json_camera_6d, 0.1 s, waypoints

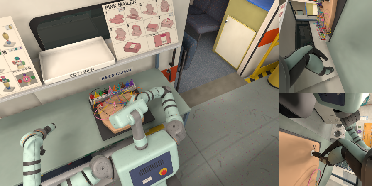R -149 181 1165, -55 27 79, -39 75 -53, 0, tips 13 31 104, 14 46 105, 5 36 62. L -518 204 1039, -52 15 84, -64 59 -49, 16, tips 13 -19 105, 13 -59 105, 5 -36 62. Base. Camera 1096, -2 -65 -76
{"right": {"position": [-0.149, 0.181, 1.165], "rotation": [0.738, 0.598, 0.314, -0.385, 0.754, -0.531], "gripper": 0.000, "thumb": [0.013, 0.031, 0.104], "index": [0.014, 0.046, 0.105], "middle": [0.005, 0.036, 0.062]}, "left": {"position": [-0.518, 0.204, 1.039], "rotation": [0.573, 0.791, 0.214, -0.636, 0.594, -0.492], "gripper": 0.016, "thumb": [0.013, -0.019, 0.105], "index": [0.013, -0.059, 0.105], "middle": [0.005, -0.036, 0.062]}, "base": [0.000, 0.000, 0.000]}

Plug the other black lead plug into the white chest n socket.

{"right": {"position": [-0.149, 0.182, 1.167], "rotation": [0.735, 0.601, 0.314, -0.386, 0.752, -0.534], "gripper": 0.000, "thumb": [0.014, 0.040, 0.101], "index": [0.015, 0.038, 0.102], "middle": [0.005, 0.037, 0.060]}, "left": {"position": [-0.518, 0.204, 1.039], "rotation": [0.576, 0.789, 0.213, -0.634, 0.596, -0.493], "gripper": 0.017, "thumb": [0.013, -0.018, 0.105], "index": [0.013, -0.059, 0.105], "middle": [0.005, -0.037, 0.062]}, "base": [0.000, 0.000, 0.000]}
